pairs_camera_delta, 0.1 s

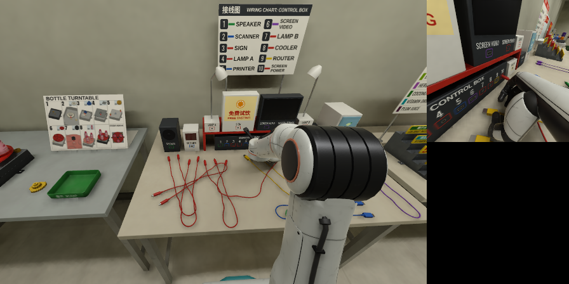R 258 72 924, -15 39 91, 92 -29 27, 16, tips 24 40 154, 24 93 157, 8 62 105, -14 57 94, -30 56 84. Base. Head -3 37. Camera 622, 0 -80 -60

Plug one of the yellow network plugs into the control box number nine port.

position x=+5 y=+0 z=+3 rotation rx=+0.0 ry=+0.1 rz=+0.0 grip=-1 thumb thumb_x=+0 thumb_y=+0 thumb_z=+0 index index_x=+0 index_y=+0 index_z=+0 middle middle_x=+0 middle_y=+0 middle_z=+0 little little_x=+0 little_y=+0 little_z=+0 | base forward=+0 left=+0 turn_left=+0.0
